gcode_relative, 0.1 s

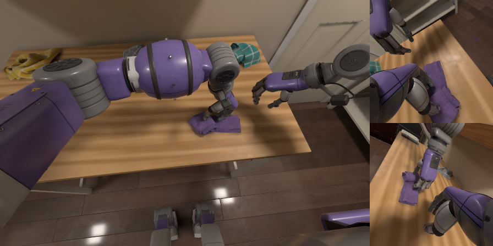R 412 -301 877, 0 0 -100, 54 84 0, 29, tips 15 25 124, 21 69 125, 4 69 125, -12 70 121. L 391 -129 843, -7 40 -92, -18 90 40, 44, tips 15 -17 125, 21 -76 125, 4 -76 125, -13 -77 121. Base. Head -6 63. Camera 146 -6 1302, 45 -4 -89, -10 -100 0

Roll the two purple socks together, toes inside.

T1 G91 G1 X0.0 Y0.0 Z0.0 A0.0 B0.0 C0.0 S29.4
T2 G91 G1 X0.1 Y-2.4 Z-0.3 A-1.0 B-0.3 C0.0 S43.8
